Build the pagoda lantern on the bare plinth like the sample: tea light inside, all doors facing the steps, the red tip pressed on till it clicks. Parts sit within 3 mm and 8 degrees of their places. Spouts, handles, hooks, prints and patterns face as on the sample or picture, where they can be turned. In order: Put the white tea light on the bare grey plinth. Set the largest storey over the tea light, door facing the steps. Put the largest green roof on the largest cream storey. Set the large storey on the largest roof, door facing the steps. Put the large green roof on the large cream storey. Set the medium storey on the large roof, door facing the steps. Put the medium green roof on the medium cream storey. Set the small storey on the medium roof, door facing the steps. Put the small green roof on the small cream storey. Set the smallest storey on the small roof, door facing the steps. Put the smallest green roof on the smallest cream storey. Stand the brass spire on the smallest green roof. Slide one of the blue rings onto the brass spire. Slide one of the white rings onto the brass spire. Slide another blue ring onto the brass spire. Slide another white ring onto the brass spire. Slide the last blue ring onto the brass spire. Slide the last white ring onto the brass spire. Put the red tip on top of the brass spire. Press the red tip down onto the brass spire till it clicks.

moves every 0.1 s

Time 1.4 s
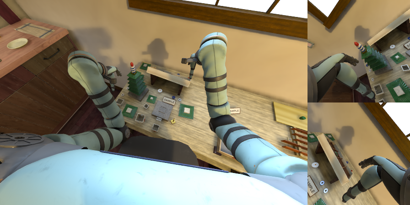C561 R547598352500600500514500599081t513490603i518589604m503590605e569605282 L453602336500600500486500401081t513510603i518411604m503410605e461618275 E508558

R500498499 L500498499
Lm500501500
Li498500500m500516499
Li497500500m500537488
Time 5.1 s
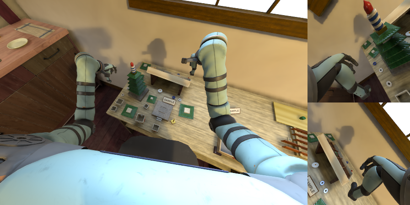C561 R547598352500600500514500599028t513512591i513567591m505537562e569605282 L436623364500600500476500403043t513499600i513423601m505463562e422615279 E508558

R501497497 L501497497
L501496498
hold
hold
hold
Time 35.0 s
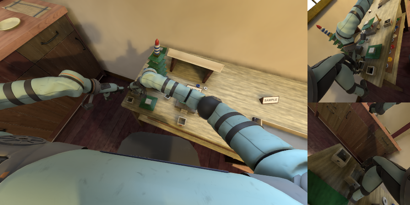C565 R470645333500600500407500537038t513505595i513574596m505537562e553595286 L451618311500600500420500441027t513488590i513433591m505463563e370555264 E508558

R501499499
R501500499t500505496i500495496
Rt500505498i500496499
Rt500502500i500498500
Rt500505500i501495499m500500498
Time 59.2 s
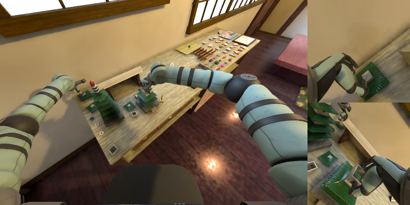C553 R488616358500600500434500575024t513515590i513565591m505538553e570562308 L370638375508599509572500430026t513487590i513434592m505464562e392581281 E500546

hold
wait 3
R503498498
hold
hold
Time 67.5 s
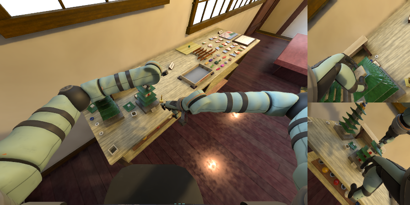C553 R520621321500600500428500569032t513509591i513570591m505536562e608562290 L488610358508599508567501426014t514479591i514443592m505463553e432571305 E500546

hold
L499499499
L499500499
L500500499
hold
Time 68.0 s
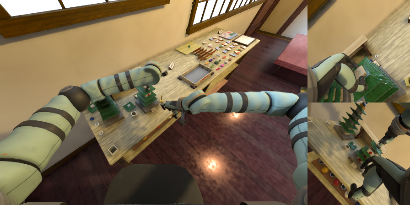C553 R520621321500600500428500569032t513509591i513570591m505536562e608562290 L488610358508599508567501426014t514479591i514443592m505463553e432572305 E500546

hold
hold
L499499498
L500502498501501499500
L500504498
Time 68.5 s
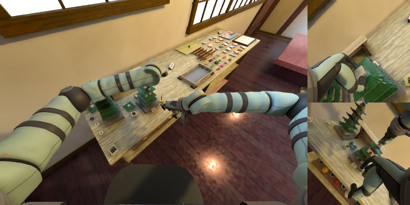C553 R520621321500600500428500569032t513509591i513570591m505536562e608562290 L488611358509599509567501425014t514479591i514443592m505463553e432572304 E500546

L499504498501500500500
L499505498
L500505498
L500503499
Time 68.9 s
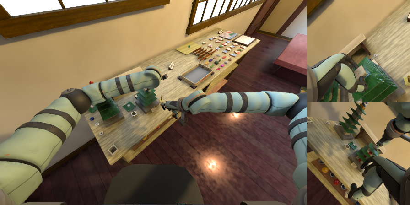C553 R520621321500600500428500569032t513509591i513570591m505536562e608562290 L488614358509599510567501425014t514479591i514443592m505463553e432574304 E500546

L500502499
hold
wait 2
L499499498t500498499i501504498
Lt501500500i500501500
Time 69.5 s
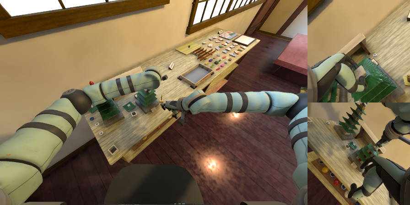C553 R520621321500600500428500569032t513509591i513570591m505536562e608562290 L488616358509599510567501425014t514479591i514443592m505463553e432575304 E500546

Lt500501500i500499500
L499498499t500502500i500498500
L499497499t499503500i500498500
R497499498 L499494499t499504501i499497500
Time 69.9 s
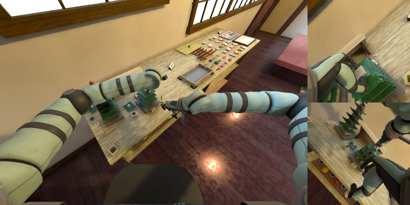C553 R520621321500600500428500569032t513509591i513570591m505536562e608562290 L488615358509599510567501425017t514481591i514441592m505463553e432575304 E500546

R489500494500498500500 L499488499t499504500i499496500
R480502489500495500500 L498481499t500502500m500501504
R474504485500489500500 L489470501500503500500m500501506
R471504483500484500500 L478463503499506500500m500500507
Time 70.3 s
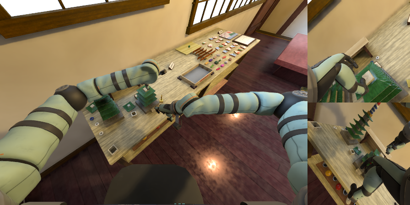C553 R511623316500600500420500560032t513509591i513570591m505536562e603565293 L485605359509599509564501423021t513484591i513437592m505464558e430571304 E500546

R471504483500482500500 L465466505499511500500
R471504484500481500500e479500513 L453475507499515501500m500499503e456497489
R472504484500481500500 L447484508499517502500m500500502
R473503485500481500500 L445490508499518502500
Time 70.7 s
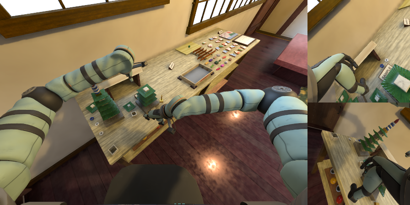C553 R499625309500600500406500535032t513509591i513570591m505536562e594566299 L465596362509599505545501411022t514484591i513437592m505463562e412568300 E500546

R473503485500481501500 L445493506499518501500
R473504485500481501500 L445494504499518502500
R474504484500481500500 L446496500500519502500
R474504484500481500500 L446498496500519502500
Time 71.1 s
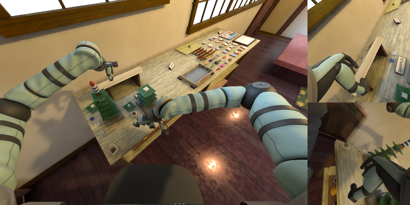C553 R489627304500600500400500510032t513509591i513570591m505536562e583566304 L444595363508600502522500402022t514484591i513437592m505464562e393567288 E500546

R474503485500481500500 L446500491500518502500
R474503485500481500500 L447502487500518502500
R474504484500481501500 L448503484500518502500
R475504484500481501500 L449506482500518502500
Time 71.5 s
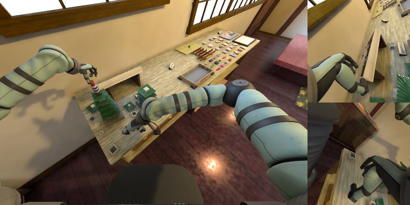C553 R476630296500600500403500477032t513509591i513570591m505536562e570566307 L417596357506600500491501400022t514484591i513437592m505464562e379566272 E500546

R475503485500481500500 L452513482500519502500
R475503485500481500500 L456521483500519502500
R474504485500481501500 L465532486500518503500e496518483
R474505484500481501500 L474542489500518503500e502526490
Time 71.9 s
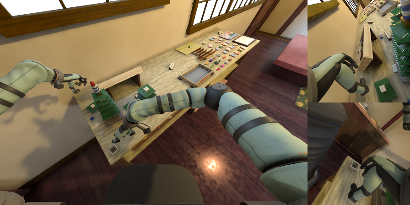C553 R464632290500600500413500450032t513509591i513570591m505536562e556570307 L399608351503600499464500407022t514484591i513437592m505464562e373568259 E500546

R475505485500481500500 L485550493500518502500
R475505485501481500500 L494552497501518502500
R474507484501483501500 L499549498501514502500
R475509484500486501500 L501543498500509502500
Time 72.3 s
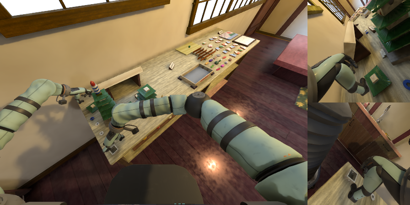C553 R454635284500600500428500430032t513509591i513570591m505536562e540576302 L396629350501600500445500416022t514484591i513437592m505464562e378581259 E500546

R482510488500492500500 L502530498
R490509493501497500500e484503492 L502517499501501501500
R497504497e493499497 L502506499
Re498499499
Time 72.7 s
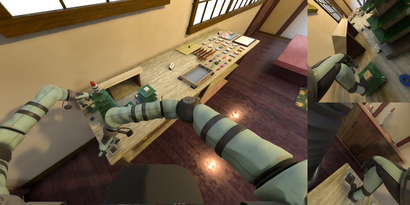C553 R448640281500600500434500425032t513509591i513570591m505536562e532578298 L396639350500600500442500419022t514484591i513437592m505464562e381586260 E500546

R501499499 L501498499500500500500
R501499499
hold
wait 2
R502498499 L502497500
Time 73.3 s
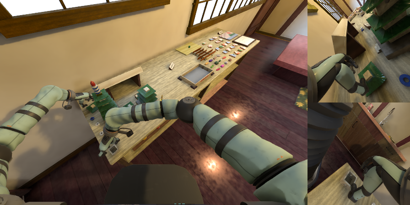C553 R448640281500600500434500425032t513509591i513570591m505536562e532578298 L396639350500600500442500419022t514484591i513437592m505464562e381586260 E500546

L503497500
R502498500
hold
R501499499
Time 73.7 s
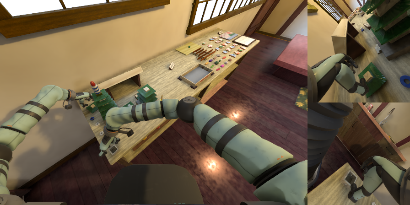C553 R448640282500600500434500425032t513509591i513570591m505536562e532578299 L397639350500600500442500419022t514484591i513437592m505464562e381586260 E500546

hold
R501502499
R501509499
R501514499
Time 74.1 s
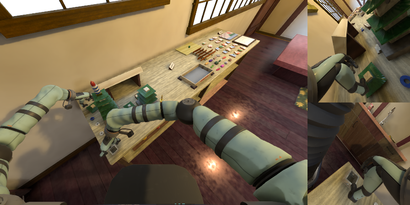C553 R448643281500600500434500425032t513509591i513570591m505536562e532579298 L397639350500600500442500419022t514484591i513437592m505464562e381586260 E500546

R501516499
R501515498
R501510499
R501505499
